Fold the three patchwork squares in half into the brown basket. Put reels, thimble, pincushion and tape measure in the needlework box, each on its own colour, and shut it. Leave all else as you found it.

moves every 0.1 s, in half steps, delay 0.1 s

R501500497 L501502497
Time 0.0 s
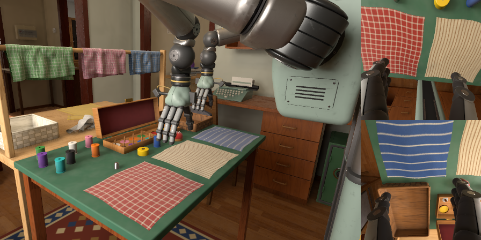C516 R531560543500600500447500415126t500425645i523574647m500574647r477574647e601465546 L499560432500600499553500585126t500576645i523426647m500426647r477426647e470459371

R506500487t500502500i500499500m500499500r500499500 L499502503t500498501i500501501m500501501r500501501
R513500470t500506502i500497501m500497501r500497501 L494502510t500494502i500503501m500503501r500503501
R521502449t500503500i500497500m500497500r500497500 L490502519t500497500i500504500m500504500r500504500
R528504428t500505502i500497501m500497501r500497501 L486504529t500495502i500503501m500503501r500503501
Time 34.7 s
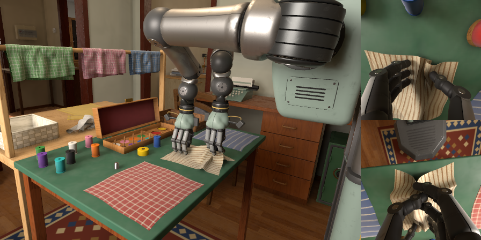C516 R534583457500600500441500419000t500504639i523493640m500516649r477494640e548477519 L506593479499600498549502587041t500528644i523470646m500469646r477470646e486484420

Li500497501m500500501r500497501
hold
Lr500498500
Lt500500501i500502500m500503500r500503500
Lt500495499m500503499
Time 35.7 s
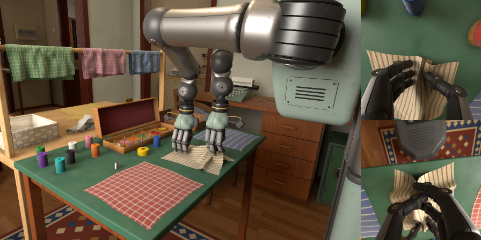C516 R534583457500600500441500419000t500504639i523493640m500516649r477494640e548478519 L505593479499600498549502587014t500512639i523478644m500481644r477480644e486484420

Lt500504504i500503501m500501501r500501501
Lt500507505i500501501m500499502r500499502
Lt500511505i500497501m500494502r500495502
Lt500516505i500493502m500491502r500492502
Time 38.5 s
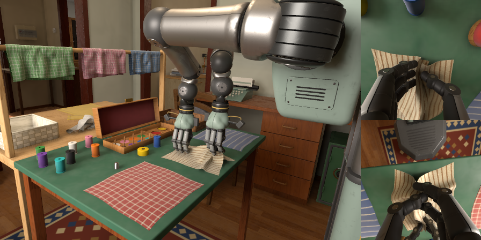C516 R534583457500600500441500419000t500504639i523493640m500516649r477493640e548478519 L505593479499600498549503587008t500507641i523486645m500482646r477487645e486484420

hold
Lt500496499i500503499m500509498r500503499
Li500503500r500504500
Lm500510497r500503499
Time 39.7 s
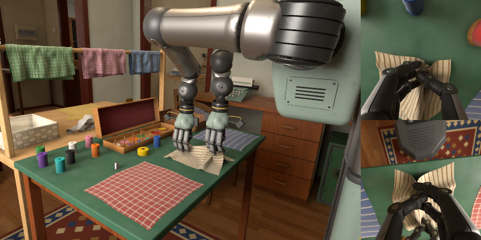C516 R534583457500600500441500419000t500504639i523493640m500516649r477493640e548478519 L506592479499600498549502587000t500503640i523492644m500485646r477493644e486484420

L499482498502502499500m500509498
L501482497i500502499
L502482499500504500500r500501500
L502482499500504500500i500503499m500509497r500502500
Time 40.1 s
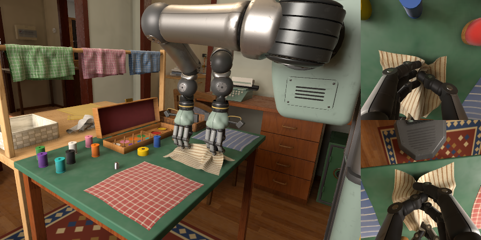C516 R534583457500600500441500419000t500504639i523493640m500516649r477493640e548477519 L505589479500600499550501586000t500503641i523492644m500486647r477494644e485482418

L502482499
L499480498502502499500t500494498
L499484498m500510497
L499488498500502500500
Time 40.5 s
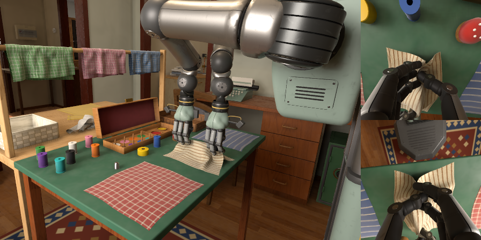C516 R534583457500600500441500419000t500504639i523493640m500516649r477493640e548477519 L505584479500600499552500585000t500503641i523493644m500486647r477495644e484479417

L502494499500502500500t500493497r500501500
L502498499i500503500
Lm500511496
Lr500502499
Li500503499
R502494499 L501494497500502500500m500512496
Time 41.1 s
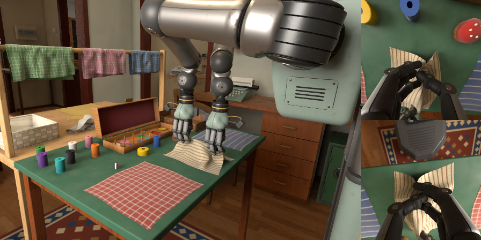C516 R534583457500600500441500419000t500504639i523493640m500516649r477493640e548477519 L505583479500600499553500585000t500502642i523493645m500485647r477496644e484478417

R503484498 L501484497500504500500r500501500
R505470497 L499470498501506502500
R506458499 L499458498500508500500t500492496
R503452498e514452501 L497452499500508500500i500503499
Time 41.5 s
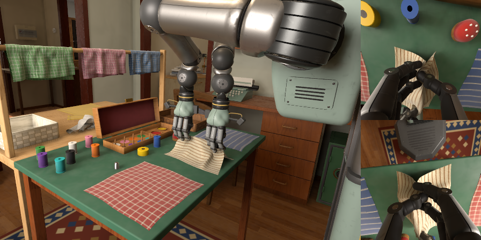C516 R535579457500600500441500419000t500504639i523493640m500516649r477493640e549475519 L505579479500600500555500583000t500502642i523494645m500486648r477497644e484475416

R503454498e514454501 L496452500500506500500
R501454497500498500500 L492454498
R499456498 L488456495500498500500
R495456499500494500500 L484454493500494500500
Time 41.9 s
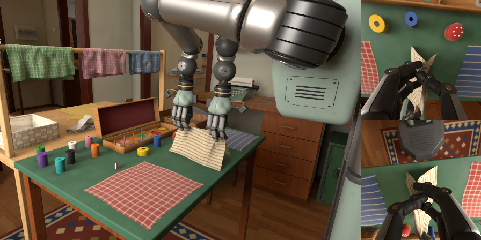C516 R535569457500600500442500419000t500504639i523493640m500516649r477493640e552466520 L504569479500600499559500581000t500502642i523494645m500486648r477497644e484468414

R490456499500488500500 L480454486500488500500
R485458497500484500500 L473458481500484500500i500503499
R482462497500482500500 L468462477500482500500e495466471
R482468497502482499500 L467468475500482500500e500458472
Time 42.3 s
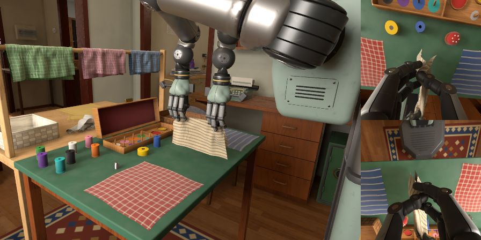C516 R533559457499600500448500414000t500504639i523493640m500516649r477494640e555459520 L499559477500600500552500585000t500502642i523494645m500486648r477497644e483463409

R480474498500480500500 L467474475500480500500e497466471
R480482498500480500500 L469482474500480500500e491482473
R478488499500482500500 L467486475500480500500r500501500
R476492498500482500500 L464490474500480500500
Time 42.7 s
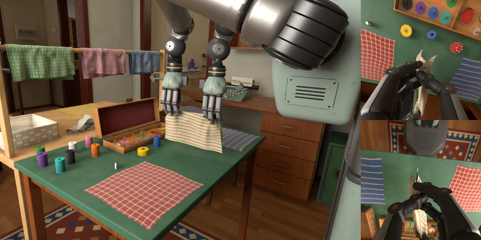C516 R528552457500600500461500408000t500504639i523493640m500516649r477494640e556455519 L492553472500600500539500592000t500502642i523495645m500486648r477497644e481456403

R473492497500480500500 L465492472500480500500
R470492496500478500500 L463492468500480500500
R468494497501478502500 L462492466498478501500e492490470
R467496498501478502500 L459494466498476501500e497482471
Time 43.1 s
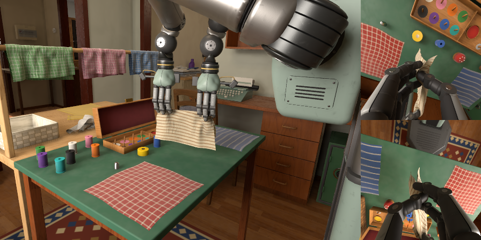C516 R521550456500600500478500403000t500505639i523493640m500517649r477494640e554454516 L483550465501600500523500597000t500502642i523495645m500486648r477497644e478455394

R466498497500476500500 L460496467500478500500e496484470
R468498497500478500500 L464498470500480500500e493492472
R476500498500484500500t500513491 L473500477500484500500e493498481
R486500499498490501500 L484502484500490500500
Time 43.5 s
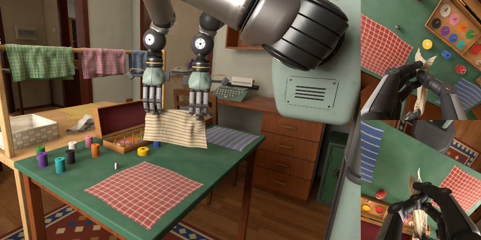C516 R514549456500600500492500400000t500505638i523493640m500517649r477494640e553453513 L475549459501600500508500600000t500502642i523495645m500486648r477497644e477453389

hold
R503502501501500502500
hold
hold
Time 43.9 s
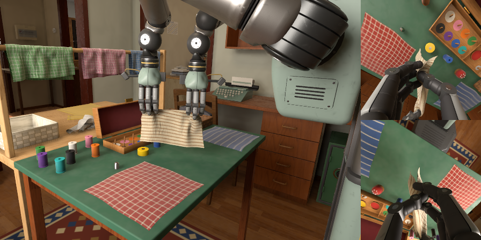C516 R512549456500600500497500400000t500505638i523493640m500517649r477494640e552453513 L473549457501600500504500600000t500502642i523495645m500486648r477497644e476453387

hold
hold
hold
hold
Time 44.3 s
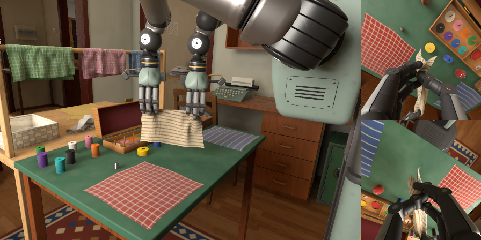C516 R512549456499600500497500400000t500505638i523493640m500517649r477494640e552453513 L473549457501600500504500600000t500502642i523495645m500486648r477497644e476453387

B501500499
L502500499 B504498492
B511495480
B518491467
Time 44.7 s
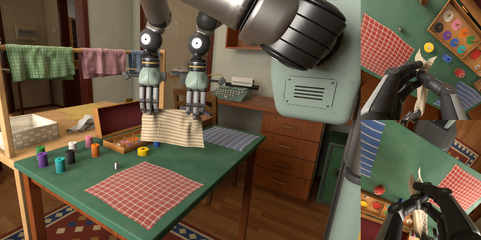C516 R513549459499600501494501400000t500505638i523493640m500517649r477494640e554453516 L473549462501600500507500600000t500502642i523495645m500486648r477497644e474453392

B525487455
B531484444
B535482435
B538480429
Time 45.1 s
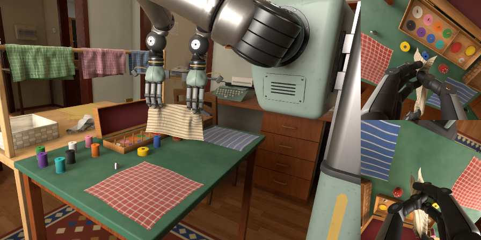C516 R515549482500600501480501402000t500505638i523493640m500517649r477494640e562453528 L476549489501600500520500598000t500502642i523495645m500486648r477497644e469453415

B539478426
B540478425
B538479427
B537480431
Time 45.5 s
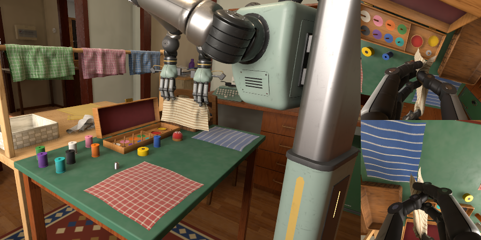C516 R525549515500600501459500409000t500505638i523493640m500517649r477494640e581453550 L489549531501600499541500591000t500502642i523495645m500486648r477497644e465453459

B533482438
B529485446
B523489457
B516492470
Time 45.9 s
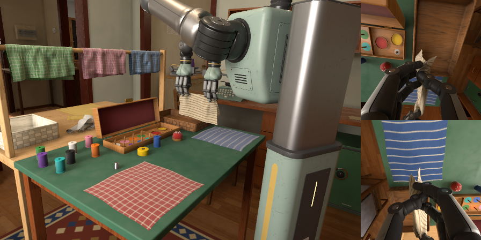C516 R539549540500600500444500417000t500505638i523493640m500517649r477494640e601453565 L507549563500600499557501582000t500502642i523495645m500486648r477497644e471453498

B509496483
hold
hold
hold
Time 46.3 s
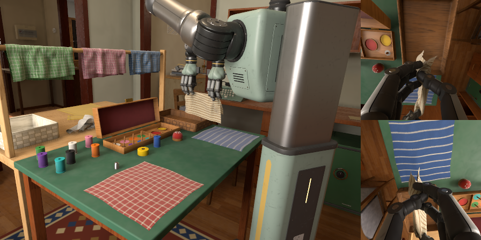C516 R543549546500600501440500420000t500505638i523493640m500517649r477494640e608453569 L512549569500600499560501580000t500502642i523495645m500486648r477497644e474453510

hold
hold
hold
hold
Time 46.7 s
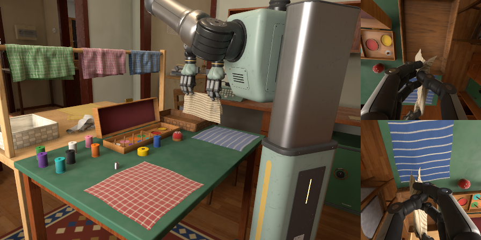C516 R543549545500600501440500420000t500505638i523493640m500517649r477494640e608453569 L511549569500600499560500580000t500502642i523495645m500486648r477497644e473453509

hold
hold
hold
hold
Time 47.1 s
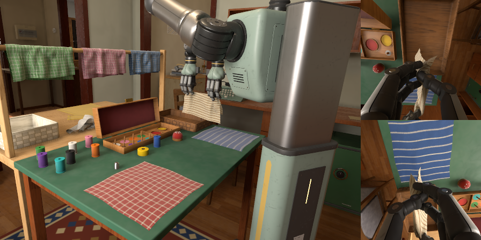C516 R543549545500600501440500420000t500505638i523493640m500517649r477494640e608453569 L511549569500600499560500580000t500502642i523495645m500486648r477497644e473453509

hold
hold
hold
hold
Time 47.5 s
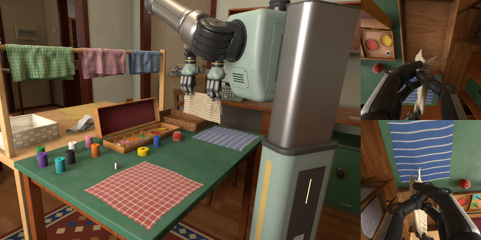C516 R543549545500600501440500420000t500505638i523493640m500517649r477494640e608453569 L511549569500600499560500580000t500502642i523495645m500486648r477497644e473453509

hold
R499502514502500499500 L498502513502500499500
R496502533 L495502531503498498500
R491502552505498497500 L490502550505498497500
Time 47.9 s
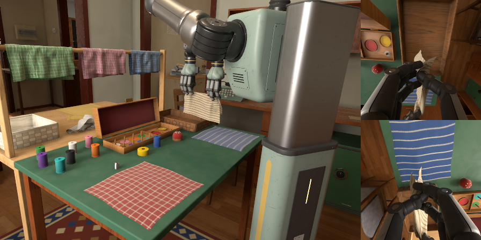C516 R543549548500600501440501420000t500505638i523493640m500517649r477494640e608453569 L511549571501600500560499580000t500502642i523495645m500486648r477497644e474453510

R489504564507496496500 L488502563505498497500
R488504567509498495500e483476482 L487502565507498496500
R489504564509498495500e477470476 L488502563508498493500
R489502562509498495500e476482482 L487502558510498494500
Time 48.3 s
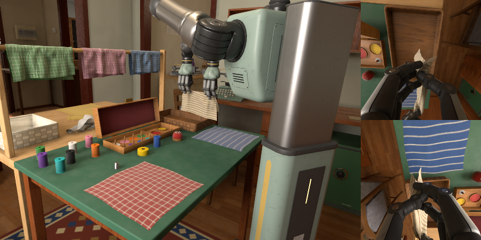C516 R540550562504600506442507419000t500505638i523493640m500517649r477494640e606451568 L508550585504600504559494581000t500502642i523495645m500486648r477497644e478456514

R492504558510498494500 L491502556512498493500
R492504558510498494500 L491506556512498493500
R493506555510498494500 L492506553512498493500
R494512554514500492500 L494510554514498492500
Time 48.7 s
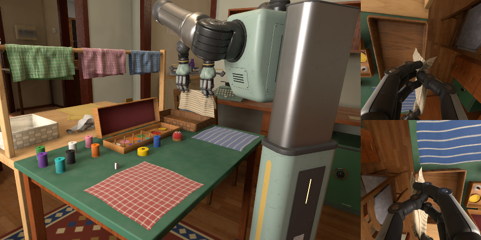C516 R538550575508599513444515419000t500505638i523493640m500517649r477494640e600449565 L505550598509599512557485581000t500502642i523495645m500486648r477497644e480460517

R495516556517500490500 L494514554515500489500
R495524556518500487500 L494520554516500488500
R495530556518498487500 L495528556519500489500
R497534550519498489500 L495534551521498488500
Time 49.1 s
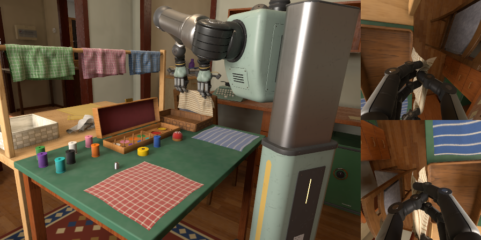C516 R537554588517596524446529421000t500505638i523493640m500517649r477494640e592452562 L504554610517596522555472579000t500502642i523495645m500486648r477497644e481466520

R498536545517500490500 L496536544518498487500
R497538532514500492500 L497536532513500490500
R499538519509500495500 L499536519509500495500
R500536507505500497500 L500536507506500499500
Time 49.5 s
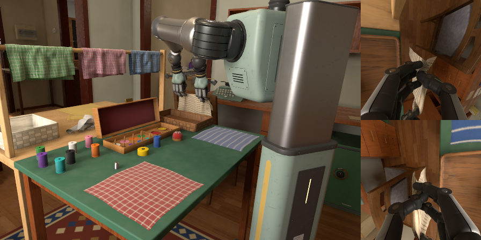C516 R536562597523591534449541425000t500505638i523493640m500517649r477494640e582459559 L503562620524591533552460575000t500502642i523495645m500486648r477497644e479475521

R500538500 L500536500
R500540496 L500538496
R499538494 L500538496
R499530494 L497530495
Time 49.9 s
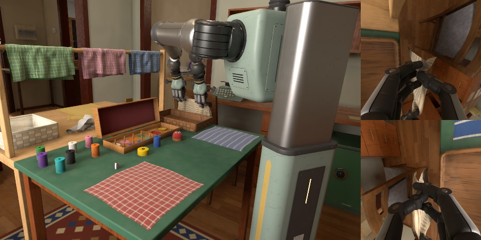C516 R535570598524590535449543425000t500505638i523493640m500517649r477494640e579465559 L503570620524591534552458574000t500502642i523495645m500486648r477497644e479481522

R499522494 L498524492
R498516492 L497516490
R497512488 L496510489
R494508485 L494508485
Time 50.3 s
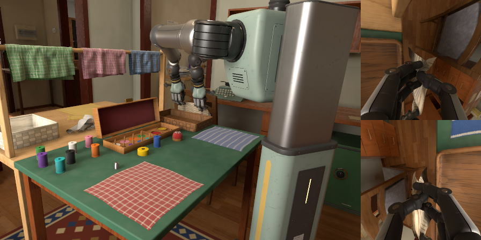C516 R534574597524590535449543425000t500505638i523493640m500517649r477494640e577469559 L502575619524591534552458574000t500502642i523495645m500486648r477497644e478483521

R492508482 L492508482
R490508478 L490506478
R489506476 L488506475
R488506475 L487506473
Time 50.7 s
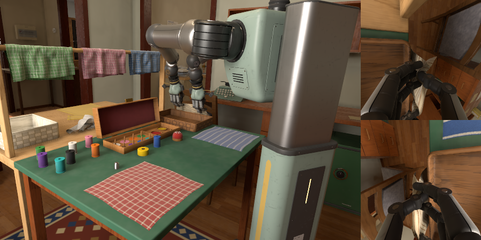C516 R532576593524590535449543425000t500505638i523493640m500517649r477494640e575470558 L499576615524591534552458574000t500502642i523495645m500486648r477497644e474483519

R486506471 L484504472
R485504470 L483502471
R484502468 L485502470
R487502473 L487502473
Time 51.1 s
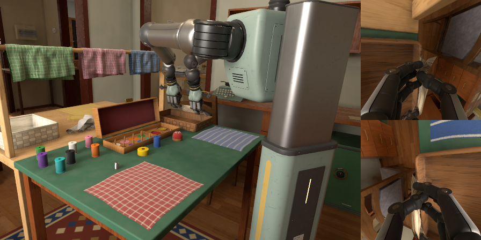C516 R528577587524590535449543425000t500505638i523493640m500517649r477494640e572472556 L495577609524591534552458575000t500502642i523495645m500486648r477497644e468483514

R492502479 L491500480
R498500489 L497500488
R502500496
hold
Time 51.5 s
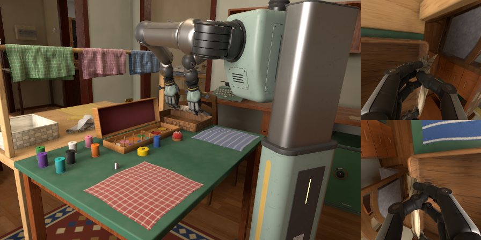C516 R526577583524590536449543425000t500505638i523493640m500517649r477494640e570472554 L493577605524591534552458574000t500502642i523495645m500486648r477497644e464482511

hold
L502502499
hold
hold
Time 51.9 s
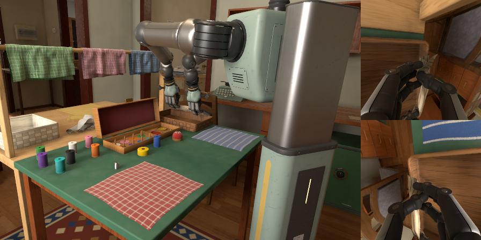C516 R526577583524590535449543425000t500505638i523493640m500517649r477494640e570472554 L493577606524591534552458575000t500502642i523495645m500486648r477497644e464482511

R504500500
hold
hold
hold
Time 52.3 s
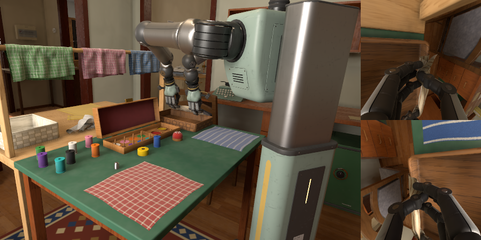C516 R526577584524590535449543425000t500505638i523493640m500517649r477494640e570472554 L493577606524591534552458575000t500502642i523495645m500486648r477497644e464482511

hold
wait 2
R501502495 L500502496
R498504489 L497504490
R494508485 L494506485
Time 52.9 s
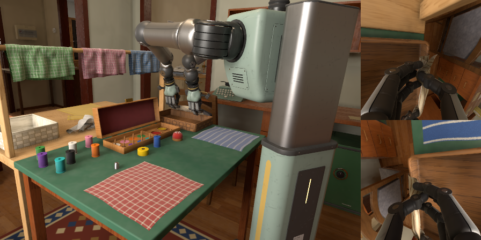C516 R526577583524590535449543425000t500505638i523493640m500517649r477494640e570472554 L493577605524591534552458575000t500502642i523495645m500486648r477497644e463482510

R492510482 L492508482
R492510479 L491510480
R492510479499500503500 L491510480
R492510482 L492510482
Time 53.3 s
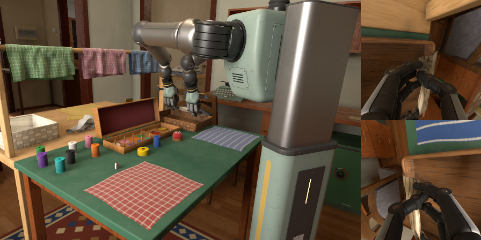C516 R524578580524590535449543425000t500505638i523493640m500517649r477494640e568474552 L491579602524591534552458575000t500502642i523495645m500486648r477497644e461483508

R493512483 L492510482498500501500
R493512483498500501500 L493512483
R493512483 L490512483498500501500
R493512483 L492512482
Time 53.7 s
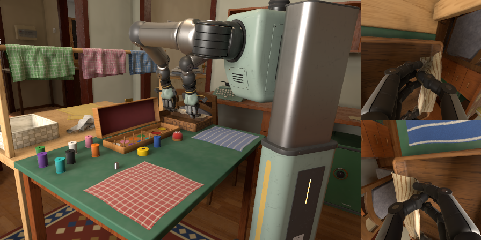C516 R522581576523591535448542425000t500505638i523493640m500517649r477494640e566475551 L489581598524591534552459575000t500502642i523495645m500486648r477497644e458483506

R494512482498500501500 L493512483498500501500
R494514482497500502500 L493514483497500502500
R493514483496500505500 L491514484494500506500
R494514485494500506500 L492514486494500506500
